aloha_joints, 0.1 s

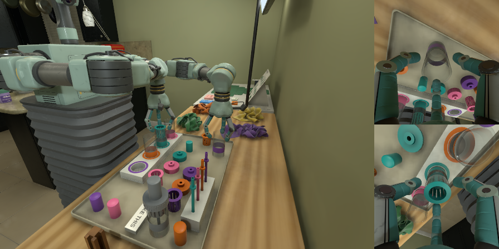R joints 90 3 -93 109 -125 106 67, 367 71 128, 0 0 -100, -99 -10 0, 64, tips 0 -39 146, 36 21 147, -34 20 146. L joints 84 17 -85 62 -132 109 -24, 621 118 106, 0 0 -100, 83 -56 0, 66, tips 0 41 146, 36 -21 147, -35 -20 147. Torso joints 407. Base. Camera 739 -537 431, -35 85 -39, 93 37 -2
[1.472, 0.288, -1.492, 1.076, -2.297, 1.909, -0.421, 0.46, 0.000, 0.041, 0.146, 0.036, -0.021, 0.147, -0.035, -0.020, 0.147, 1.574, 0.050, -1.626, 1.894, -2.174, 1.841, 1.161, 0.45, 0.000, -0.039, 0.146, 0.036, 0.021, 0.147, -0.034, 0.020, 0.146, 0.407, 0.000, 0.000, 0.000]

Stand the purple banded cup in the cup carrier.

[1.470, 0.287, -1.492, 1.074, -2.297, 1.907, -0.422, 0.39, 0.000, 0.036, 0.146, 0.031, -0.018, 0.147, -0.031, -0.017, 0.147, 1.602, 0.052, -1.604, 1.894, -2.148, 1.859, 1.150, 0.45, 0.000, -0.040, 0.147, 0.035, 0.020, 0.146, -0.035, 0.020, 0.146, 0.407, 0.000, 0.000, 0.000]
